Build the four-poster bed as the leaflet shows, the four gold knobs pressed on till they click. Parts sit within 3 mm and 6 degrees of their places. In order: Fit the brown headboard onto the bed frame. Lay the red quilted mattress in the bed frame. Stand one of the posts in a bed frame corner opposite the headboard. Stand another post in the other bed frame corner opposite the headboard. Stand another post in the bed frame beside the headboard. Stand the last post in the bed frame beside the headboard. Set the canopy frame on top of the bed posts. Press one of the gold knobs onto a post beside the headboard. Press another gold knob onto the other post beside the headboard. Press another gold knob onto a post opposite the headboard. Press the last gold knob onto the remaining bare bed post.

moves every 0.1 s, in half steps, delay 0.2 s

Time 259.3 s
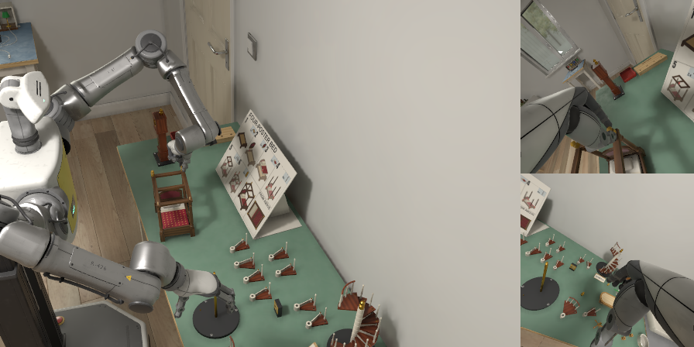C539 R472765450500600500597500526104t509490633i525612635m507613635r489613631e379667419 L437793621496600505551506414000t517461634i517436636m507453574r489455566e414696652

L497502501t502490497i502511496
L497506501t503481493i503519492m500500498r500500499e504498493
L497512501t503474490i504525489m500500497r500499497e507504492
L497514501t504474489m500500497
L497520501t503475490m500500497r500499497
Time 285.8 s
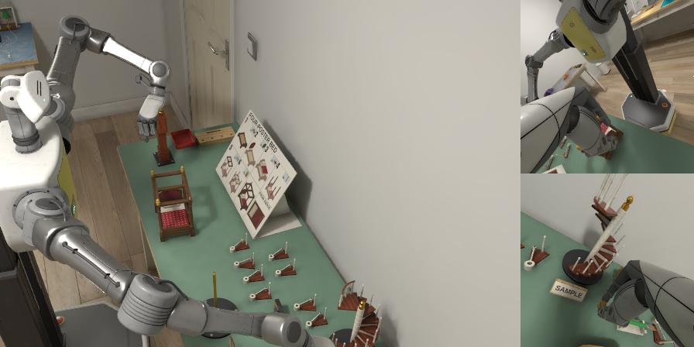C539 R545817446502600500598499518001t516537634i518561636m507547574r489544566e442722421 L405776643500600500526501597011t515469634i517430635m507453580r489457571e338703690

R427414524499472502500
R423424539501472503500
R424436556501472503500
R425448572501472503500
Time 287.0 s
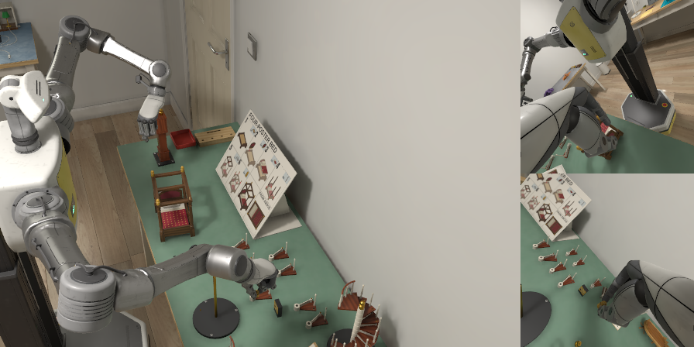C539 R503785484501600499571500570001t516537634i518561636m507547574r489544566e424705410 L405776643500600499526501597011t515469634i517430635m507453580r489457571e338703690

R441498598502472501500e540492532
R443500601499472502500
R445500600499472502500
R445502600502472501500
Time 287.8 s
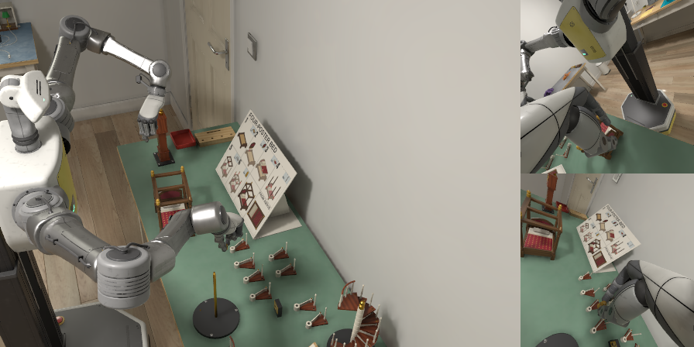C539 R479785525501600499538501592001t516537634i518561636m507547574r489544566e442704426 L406776643500600500526501597011t515469634i517430635m507453580r489457571e338703690

R445502600500472500500e556506578
R446504598500474500500e553504581
R446504598502474501500
R446504598502472501500
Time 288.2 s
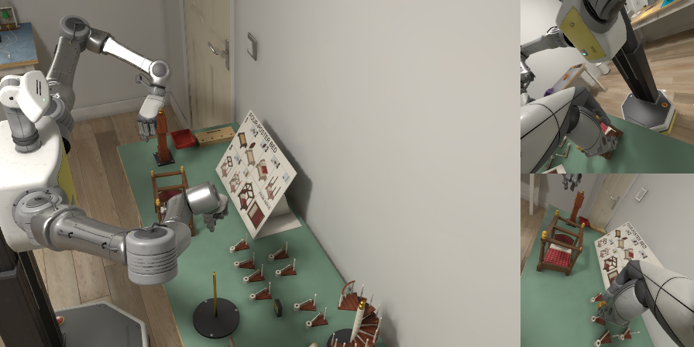C539 R467786549501600499517501599001t516537634i518561636m507547574r489544566e453704442 L405777644500600500526501597011t515469634i517430635m507453580r489457571e338703690

R446504596502472501500
R446506596502474501500
R450508593502474501500e527502600
R453508583502476501500e519502599
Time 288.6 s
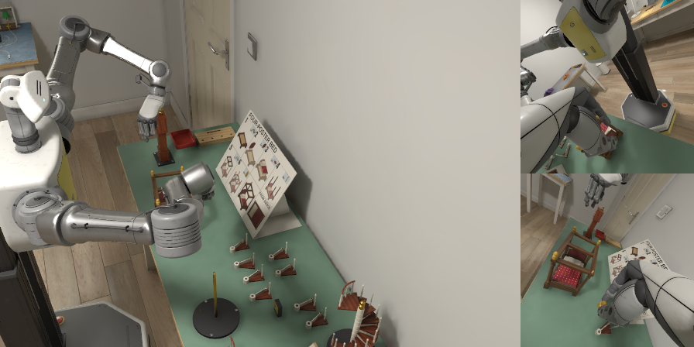C539 R457787568500600499499501600001t516537634i518561636m507547574r489544566e462705463 L405777644500600500526501597011t515469634i517430635m507453580r489457571e338703690

R464510562501482498500e513504574
R476508538503488499500
R488506517
R495502503502498501500
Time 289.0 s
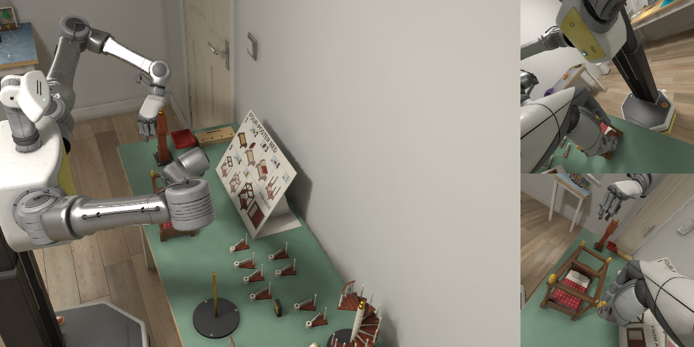C539 R449789584501600499484502599001t516537634i518561636m507547574r489544566e465706479 L405777644500600499526501597011t515469634i517430635m507453580r489457571e338703690

hold
R499498497
hold
hold
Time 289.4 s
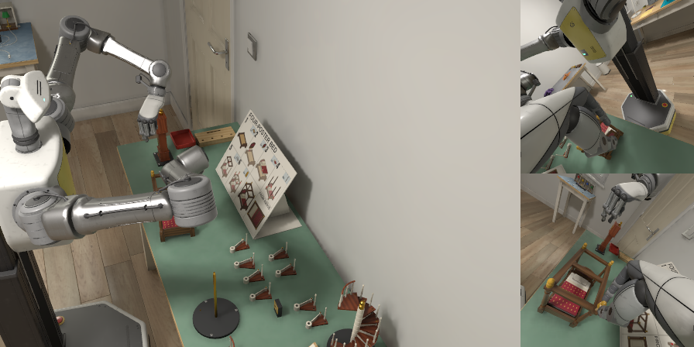C539 R448790585500600499482501598001t516537634i518561636m507547574r489544566e465706480 L405776644500600499526501597011t515469634i517430635m507453580r489457571e338703690

hold
hold
R499498496
R500498494
hold
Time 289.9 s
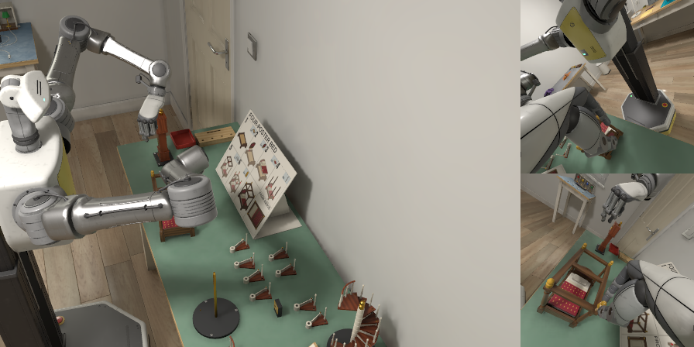C539 R448790585500600500482501598001t516537634i518561636m507547574r489544566e465706479 L405776644500600499526501597011t515469634i517430635m507453580r489457571e338703690

R497500497
hold
hold
R499500497
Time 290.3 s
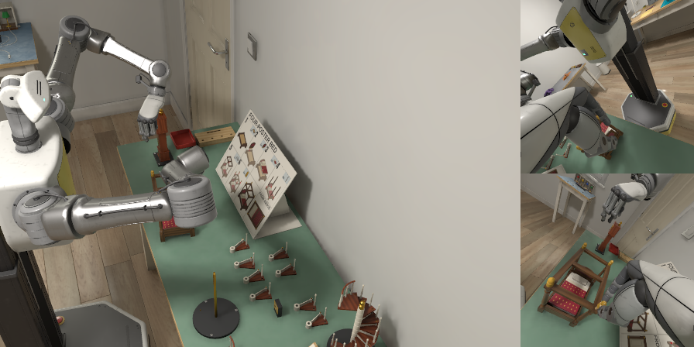C539 R448790585500600500482501598001t516537634i518561636m507547574r489544566e465706479 L405776644500600499526501597011t515469634i517430635m507453580r489457571e338703690

R497502497501500498500
R497508497
R497510497
R499510497
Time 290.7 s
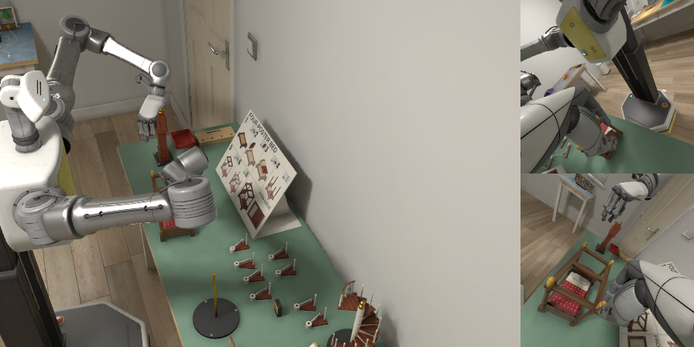C539 R448791585501600500482501598001t516537634i518561636m507547574r489544566e465707479 L405776644500600499526501597011t515469634i517430635m507453580r489457571e338703690

R499508497
R499506497
hold
R499500497
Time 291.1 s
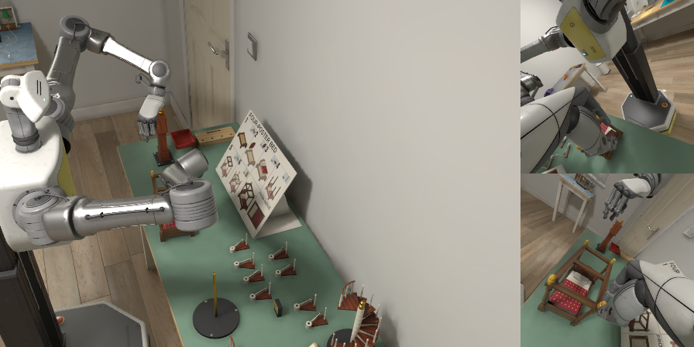C539 R448793585501600500482501598001t516537634i518561636m507547574r489544566e466709479 L405777644500600499526501597011t515469634i517430635m507453580r489457571e338703690

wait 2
R497502497t502511497i501490497
R497506497t503519493i503482493m500500498r500501499
R499512497t503526490i504476489m500500497r500501497
R499516497t503525490m500500497
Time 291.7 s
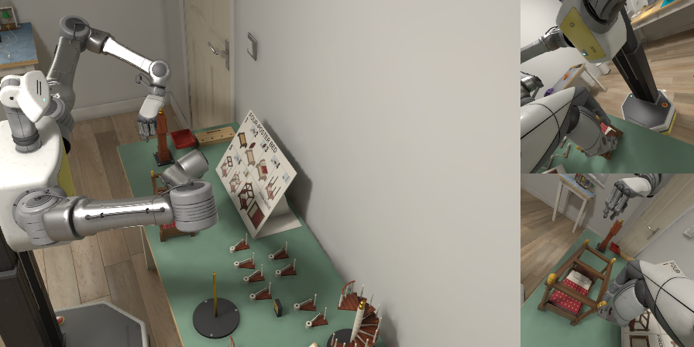C539 R448794585501600500482500598000t516538634i517561636m507547574r489544566e466710479 L405776644500600499526501597011t515469634i517430635m507453580r489457571e338703690

R499522497t503524490i504475489m500500497r500501497
R499526497500500500500t503524490i503476489m500500497r500501497
Rt502524491i504475489m500501497
Rt503524491r500501498
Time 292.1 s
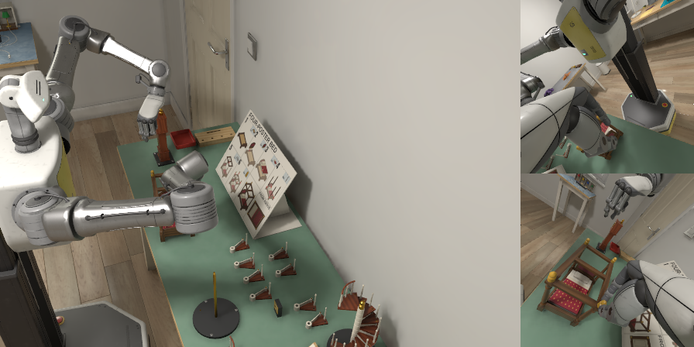C539 R448795585501600500482500598000t517539634i518560635m507548570r489545562e466712479 L405776644500600499526501597011t515469634i517430635m507453580r489457571e338703690

R500512494t502524491
R500500494t503524491
R499500496t503525491
Rt503525490
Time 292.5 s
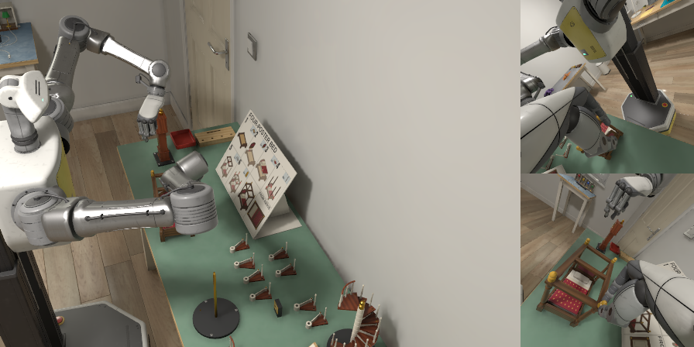C539 R448794585501600500482500598000t517538634i518559635m507549568r489547560e466711479 L405777644500600499526501597011t515469634i517430635m507453580r489457571e338703690

Rt503525490
Rt503525490
Rt502522492i504478490
R499498497t502517494i503483493
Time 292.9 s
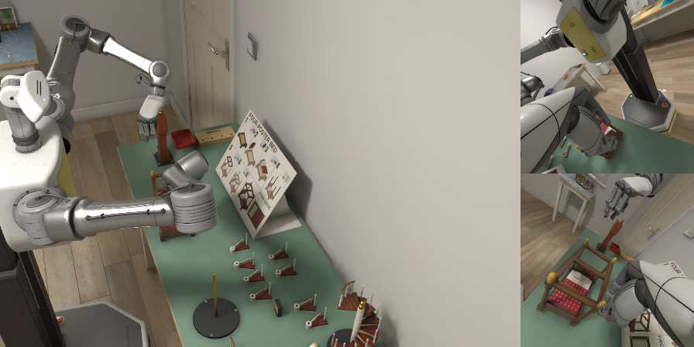C539 R448794585501600500482500598000t516538634i518559635m507548568r489547560e466711479 L405776644500600499526501597011t515469634i517430635m507453580r489457571e338703690

R499492497t501514496i502486495
R499492497t501510497i501490496
R497494495t501505498i501495498
R497496495t501504499i501496499m500500502r500499502
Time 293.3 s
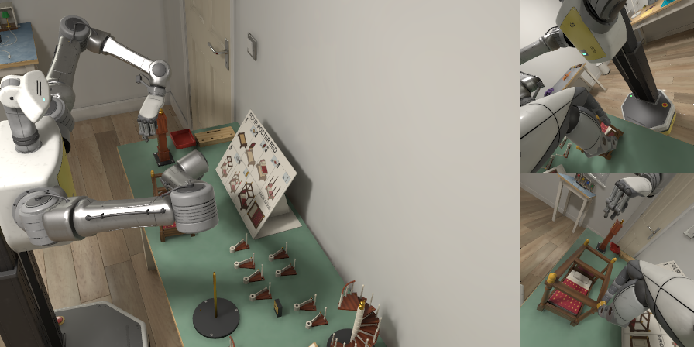C539 R448793585501600500482500598000t516537634i517559636m507548568r489547560e466710479 L406777644500600499526501597011t515469634i517430635m507453580r489457571e338703690

Rm500499503r500499503
Rm500499504r500499504
hold
hold
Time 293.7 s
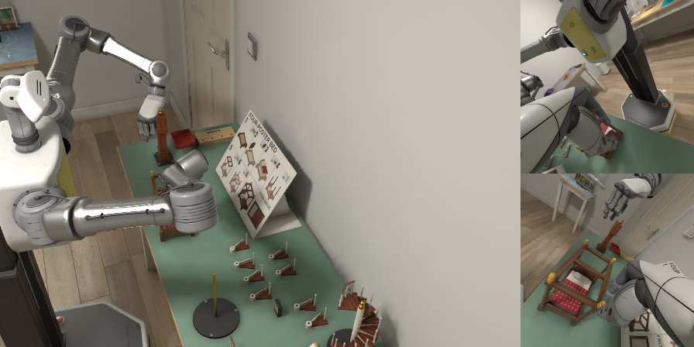C539 R448793585501600500482500598001t516536634i518560636m507548570r489546562e466710479 L405776644500600499526501597011t515469634i517430635m507453580r489457571e338703690

R498502499
R499506497t501504499i500496499m500500501r500499501
R499506497t500502500i500499500r500499500
Rt500499500i500501500m500500499r500500499
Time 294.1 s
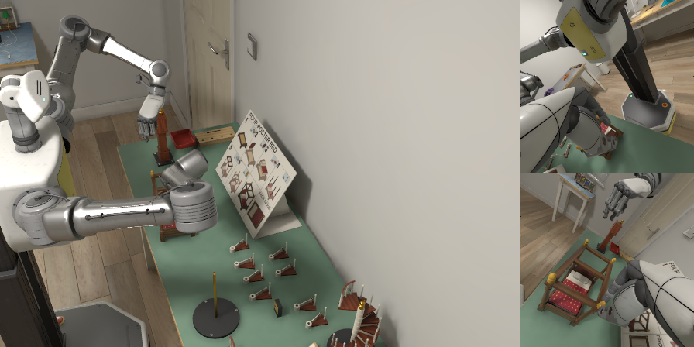C539 R448794585501600500482500598001t516536634i518560636m507548572r489545564e466711479 L405776644500600499526501597011t515469634i517430635m507453580r489457571e338703690

Rm500500499r500501499
Rt500499500i500501500
Rt500499500i500501500
R497500497t500497500i500503500
Rt499494500i499508500m500500502r500499502
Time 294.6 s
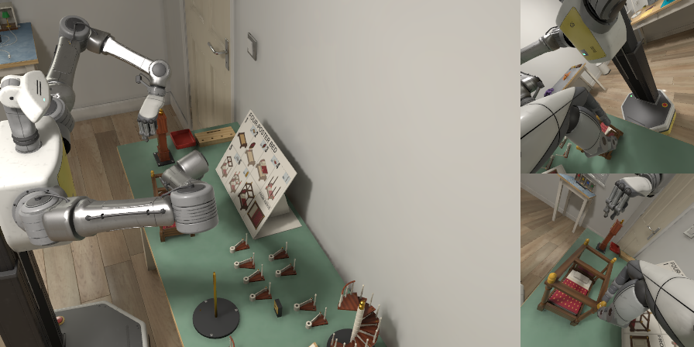C539 R448794585501600500482500598004t516535635i518562636m507548572r489546564e466711479 L405776644500600499526501597011t515469634i517430635m507453580r489457571e338703690

Ri499509500r500498505
Rt500498500m500500502r500499505
Ri499502500m500500502r500499505
Rt500502500m500500502
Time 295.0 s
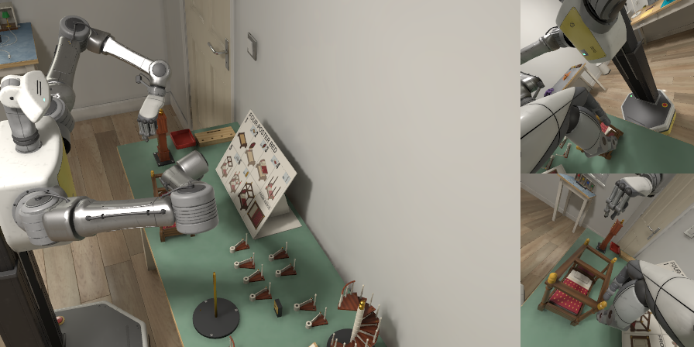C539 R448794585501600500482500598013t515529635i517570636m507548574r489544568e466711479 L405776644500600499526501597011t515469634i517430635m507453580r489457571e338703690

Rm500500502
Ri500500499m500500502
Rm500500502
Rm500500502
Rm500500502
R499496497t500499499i500501500m500500502
R499480497t499495499i500505500
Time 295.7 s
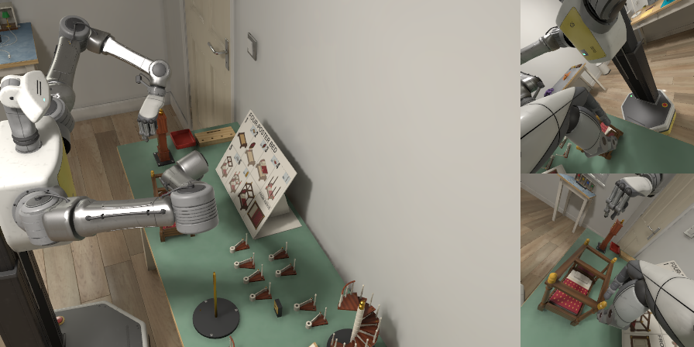C539 R448794585501600500482500598011t515531635i516570635m507547578r489543571e466711479 L405776644500600499526501597011t515469634i517430635m507453580r489457571e338703690

R499462496t499492499i500508500m500500501e490458499
R499446483t498490500i499510500
R503440465t499491500i500509500
R510442438
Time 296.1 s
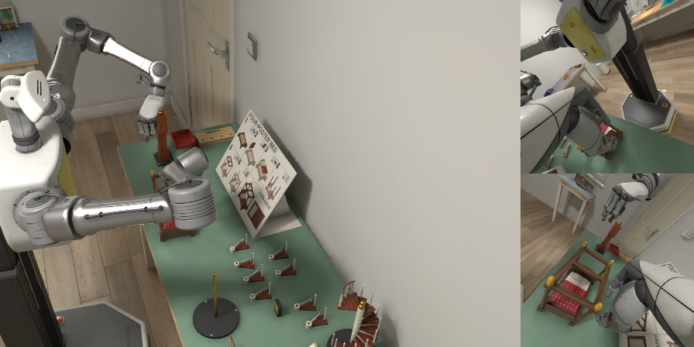C539 R448788584501600500482500598022t514524634i516578635m507547580r489543571e464704477 L405777644500600499526501597011t515469634i517430635m507453580r489457571e338704690

R514450416
R514458410
R514464414e466472421
R509474436e473482442
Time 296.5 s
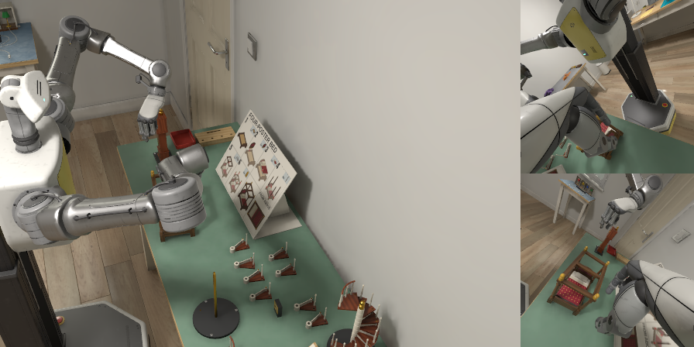C539 R451777569502600501482500598031t513518634i517584635m507547580r489543571e458695461 L405776643500600499526501597011t515469634i517430635m507453580r489457571e338704690

R506484458e482492464
R503492478
R501496490
hold
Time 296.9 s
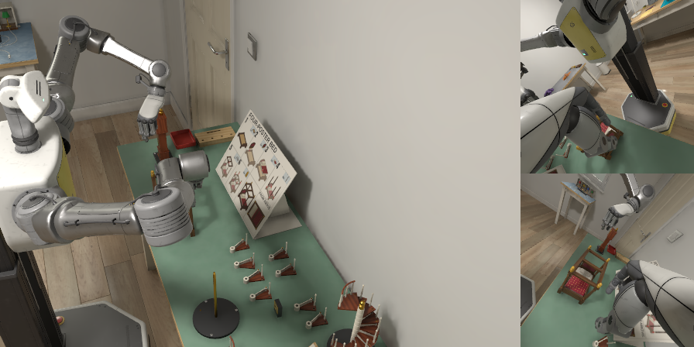C539 R453773559501600500482500598031t513518634i517584635m507547580r489543571e453693452 L405777644500600499526501597011t515469634i517430635m507453580r489457571e338704690

R497498497
R497498497
hold
hold
hold
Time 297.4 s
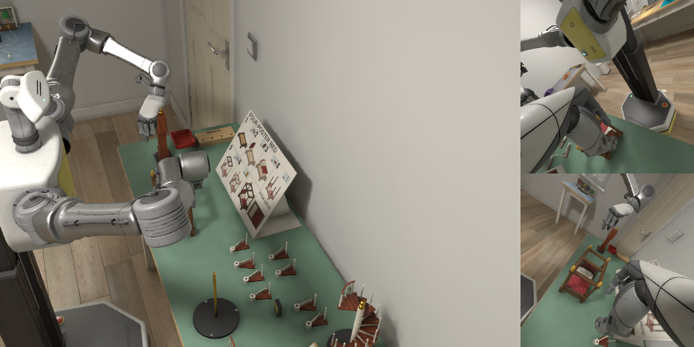C539 R453773559501600500482500598031t513518634i517584635m507547580r489543571e453692452 L405776644500600499526501597011t515469634i517430635m507453580r489457571e338703690

hold
hold
hold
hold
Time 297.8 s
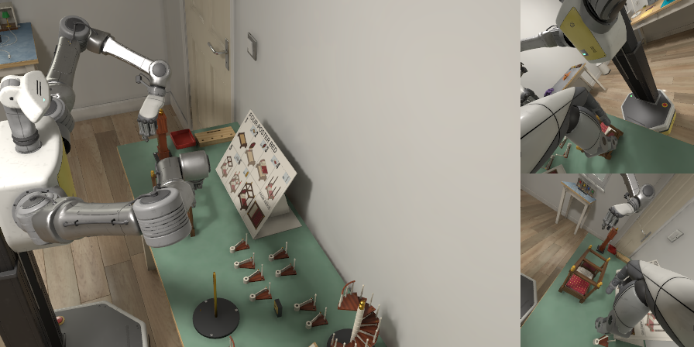C539 R453773559501600500482500598031t513518634i517584635m507547580r489543571e453692452 L405776644500600499526501597011t515469634i517430635m507453580r489457571e338703690

hold
hold
hold
hold
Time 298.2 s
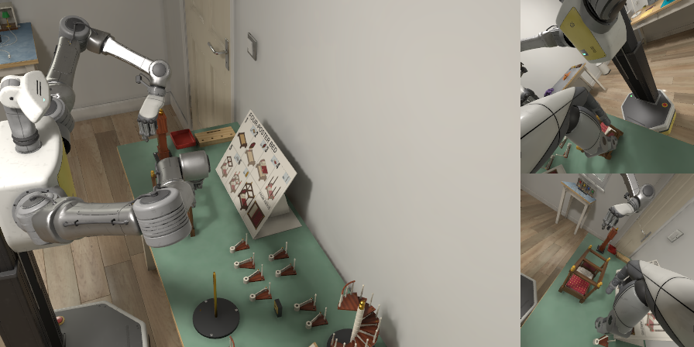C539 R453773559501600500482500598031t513518634i517584635m507547580r489543571e453692452 L405776644500600499526501597011t515469634i517430635m507453580r489457571e338703690

done
